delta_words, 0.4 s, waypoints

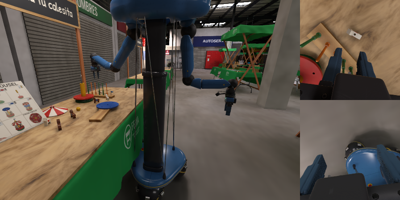R 619 397 1030, 0 100 0, -38 0 -92, 94. L -599 199 1553, -5 98 17, 88 -4 48, 30. Base. Camera 1168, 0 28 96, 100 -1 0

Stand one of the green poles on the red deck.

R right 0 L left 85 down 23 near 54 tipnear 10 ccw 10 tipright 4 B500500500
